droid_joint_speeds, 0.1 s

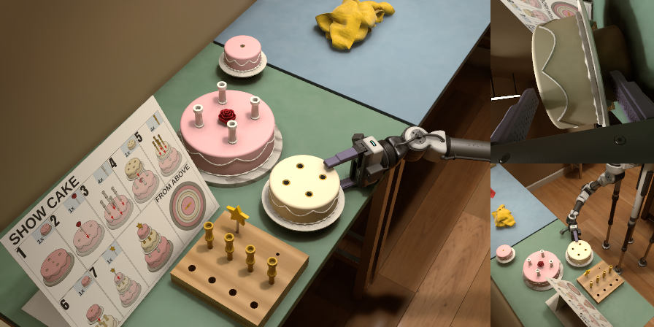R joints 70 43 -113 120 -66 28 18, 596 298 66, 12 99 1, 0 1 -100, 82. Torso joints 612. Base. Camera -121 974 1199, 56 -36 -75, -55 -84 -1

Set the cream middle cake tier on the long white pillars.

[0.00, 0.00, 0.00, 0.00, 0.00, 0.00, 0.00, 0.29, 0.000, 0.000, 0.000, 0.00]
